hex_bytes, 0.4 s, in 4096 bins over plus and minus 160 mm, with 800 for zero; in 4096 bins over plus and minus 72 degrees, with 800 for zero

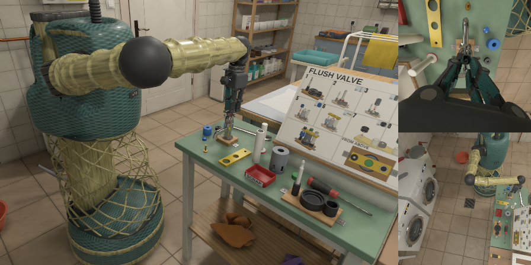R 151 425 995, 0 100 0, -49 -1 87, 17. Camera 587, 2 48 88, 100 -3 0

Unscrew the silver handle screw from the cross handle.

82B7947FF803801D06D92
